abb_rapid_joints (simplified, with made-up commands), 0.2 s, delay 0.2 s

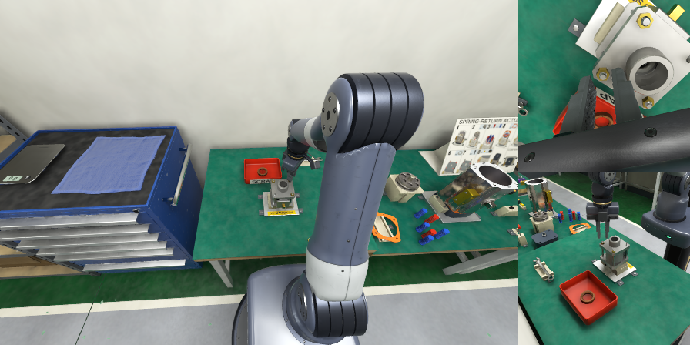R joints 1 32 94 0 54 127, 487 -6 165, 1 0 -100, -79 62 -1, 19. Torso joints 532. Base. Head -3 50. Camera 19 150 753, 64 -3 -77, -5 -100 0
MoveAbsJ [0.9,32.4,93.5,0.0,53.6,127.2], v10, fine, tool0;
g_MoveTo 19.4;
Set_torso [531.7];
Set_base [0.0,0.0,0.0];
Set_head [-3.0,50.0];

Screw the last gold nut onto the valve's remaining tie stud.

MoveAbsJ [5.5,20.7,109.1,0.0,50.0,81.0], v400, fine, tool0;
g_MoveTo 24.4;
Set_base [-0.2,0.2,0.0];
Set_head [-2.9,49.9];
